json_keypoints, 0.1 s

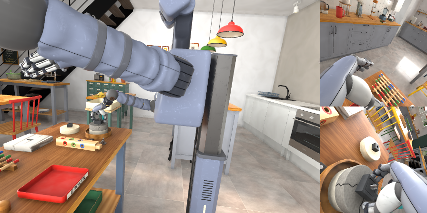R 551 -333 99, 1 -33 -94, 100 2 0, 56, tips 15 11 124, 24 82 125, 6 82 125, -10 40 66, -21 39 59. L 471 193 432, 75 -30 -58, -37 -93 0, 96, tips 15 12 123, 21 -106 124, 4 -106 125, -13 -107 122, -28 -104 102. Base. Camera 54 682 436, 9 -98 -19, -99 -10 8
{"right": {"points": [550.3, -293.1, 212.1, 513.3, -333.8, 99.0, 589.1, -332.1, 98.9], "thumb": [15.0, 11.2, 124.0], "index": [23.8, 81.6, 124.9], "middle": [5.9, 82.4, 125.5], "ring": [-9.9, 40.3, 66.1], "little": [-21.2, 39.4, 59.5]}, "left": {"points": [380.3, 229.2, 501.7, 449.5, 139.4, 431.5, 492.2, 247.3, 431.5], "thumb": [15.0, 12.0, 123.1], "index": [21.1, -105.6, 124.2], "middle": [3.9, -106.2, 125.3], "ring": [-12.6, -106.9, 121.5], "little": [-28.2, -104.4, 102.2]}, "base": [0.0, 0.0, 0.000]}

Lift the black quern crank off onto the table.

{"right": {"points": [549.6, -292.8, 212.8, 515.3, -333.3, 99.7, 585.7, -331.7, 99.6], "thumb": [15.0, 16.2, 125.0], "index": [23.8, 77.6, 125.9], "middle": [5.8, 78.4, 125.5], "ring": [-10.0, 40.2, 65.5], "little": [-21.0, 39.4, 59.6]}, "left": {"points": [380.3, 229.3, 501.6, 449.5, 139.5, 431.5, 492.1, 247.4, 431.5]}}
